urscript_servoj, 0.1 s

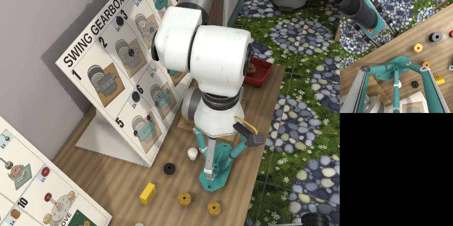R joints 110 22 -106 110 -82 76 -118, 413 30 33, 0 0 -100, 92 39 0, 10, tips 0 -12 198, 10 5 199, -10 6 199. Torso joints 263. Camera 371 425 648, 21 -63 -75, -97 -24 -6
servoj([1.9220, 0.3801, -1.8479, 1.9160, -1.4256, 1.3213, -2.0519])
rq_move(240)
set_thumb([0.000, -0.012, 0.198])
set_index([0.010, 0.005, 0.199])
set_middle([-0.010, 0.006, 0.199])
set_torso([0.263])

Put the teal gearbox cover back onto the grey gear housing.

servoj([1.9905, 0.4480, -1.7974, 1.9449, -1.3479, 1.3874, -2.0861])
rq_move(255)
set_thumb([0.000, -0.002, 0.195])
set_index([-0.003, -0.002, 0.193])
set_middle([0.005, -0.003, 0.193])
